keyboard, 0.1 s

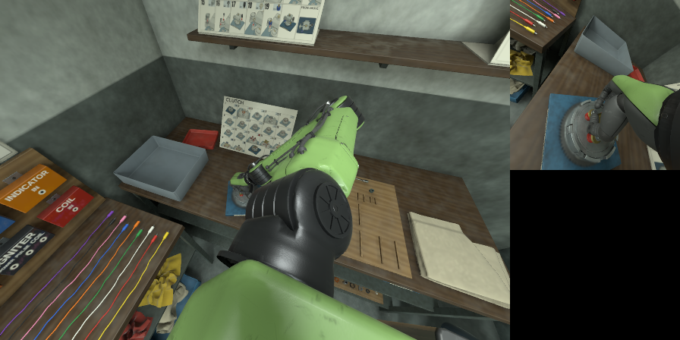R -64 673 397, 5 100 1, -86 4 51, 5, tips 18 33 106, 18 61 108, 6 43 74, -10 40 66. Base. Head -66 52. Camera 767, 0 79 61, 100 0 0

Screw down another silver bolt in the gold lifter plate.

> s1 i1 q4 l1
